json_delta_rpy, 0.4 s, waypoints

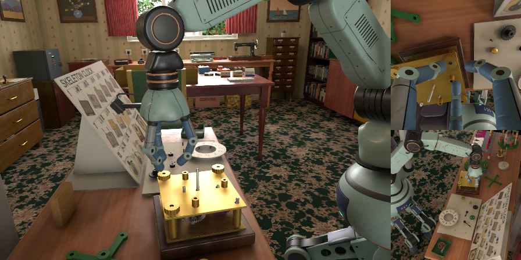R 428 351 116, -1 1 -100, -19 -98 0, 35, tips 0 -26 146, 22 12 146, -22 13 146. Base. Camera 200 816 360, 32 -89 -33, -94 -33 -2

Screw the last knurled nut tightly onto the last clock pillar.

{"arm": {"position": {"x": -14.1, "y": -53.3, "z": 4.0}, "rotation": {"roll": 0.0, "pitch": -0.1, "yaw": 48.1}, "thumb": {"thumb_x": 0.0, "thumb_y": 0.0, "thumb_z": 0.1}, "index": {"index_x": -0.2, "index_y": 0.0, "index_z": 0.1}, "middle": {"middle_x": -0.2, "middle_y": 0.0, "middle_z": 0.0}}}
